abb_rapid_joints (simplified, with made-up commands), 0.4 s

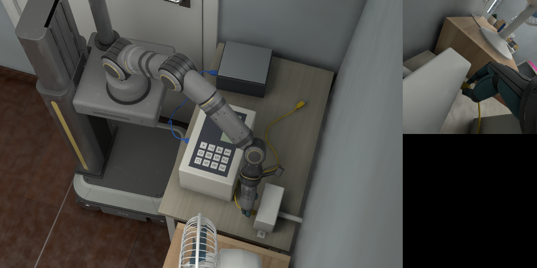R joints 24 51 -3 72 135 -48 -75, 533 -333 56, 14 -5 -99, -16 -99 3, 1, tips 11 31 103, 13 52 105, 6 37 53. Torso joints 515. Base. Camera 513 -894 1742, -10 42 -90, 98 22 0
MoveAbsJ [23.6,50.6,-3.3,72.0,134.6,-47.9,-75.0], v10, fine, tool0;
g_MoveTo 1.4;
Set_thumb [11.3,30.5,102.7];
Set_index [12.9,51.7,105.1];
Set_middle [5.8,37.4,52.6];
Set_torso [514.6];
Set_base [0.0,0.0,0.0];

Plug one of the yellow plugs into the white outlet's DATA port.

MoveAbsJ [23.4,51.0,-3.2,71.4,134.4,-47.6,-74.9], v10, fine, tool0;
g_MoveTo 0.0;
Set_thumb [19.7,66.5,80.1];
Set_index [22.9,11.6,77.1];
Set_middle [5.8,37.5,52.5];
